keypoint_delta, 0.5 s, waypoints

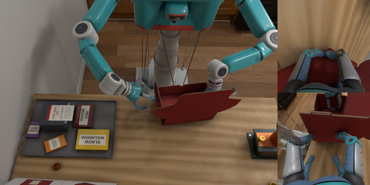R 40 970 560, 71 69 12, -32 48 -82, 76, tips 0 -42 123, 47 0 123, 0 47 123, -48 0 123. L 337 1057 534, 0 86 -51, 73 -35 -59, 15, tips 0 10 120, 9 0 119, 0 -18 118, -13 0 121. Base. Camera 1899, 0 86 51, 100 0 0

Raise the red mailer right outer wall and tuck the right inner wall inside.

R503502478487498527502504512t500495500i501500500m500500500r500500500 L501516502488506508510496493t500484490i477500483m500518490r529500478 B500500499
